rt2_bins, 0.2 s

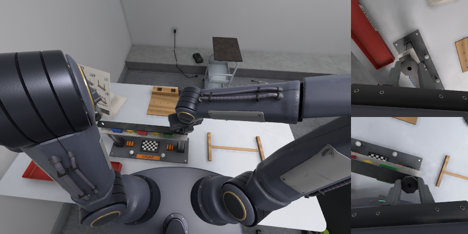R 308 -28 281, 20 5 -98, 26 -97 0, 32. L 352 333 295, 0 0 -100, 79 -61 0, 32. Base. Head 0 58. Camera 41 0 788, 53 0 -85, 0 -100 0

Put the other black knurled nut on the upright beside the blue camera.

0 128 128 124 128 128 128 211 128 128 128 128 128 128 210 128 128 128 128 128
